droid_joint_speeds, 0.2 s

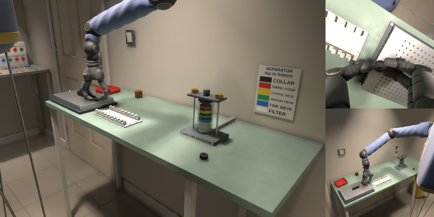R joints 73 34 -100 97 -72 -16 74, 703 -147 895, -1 1 -100, 21 98 0, 23, tips 0 -27 158, 15 19 160, -15 19 160. Torso joints 932. Base. Camera -481 -652 1267, 94 12 -32, 13 -99 0

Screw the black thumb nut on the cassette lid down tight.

[0.00, 0.00, 0.00, 0.00, 0.00, 0.00, 0.00, 0.76, 0.000, 0.004, 0.001, 0.000, 0.025, 0.001, 0.000, 0.022, -0.001, 0.000, 0.000, 0.000, 0.00]
